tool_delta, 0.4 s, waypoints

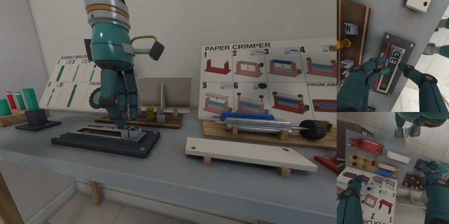R 156 -199 159, 0 100 0, -99 0 -13, 126, tips 0 -75 146, 12 74 147, -12 74 147. L -88 66 213, 2 100 5, 5 5 -100, 21, tips 0 20 145, 12 -21 147, -12 -14 145. Base. Camera 924, 0 26 97, 100 0 0

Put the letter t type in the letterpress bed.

R500500500 L485465499496502580507t500502500i500498499m500493501 B500500500
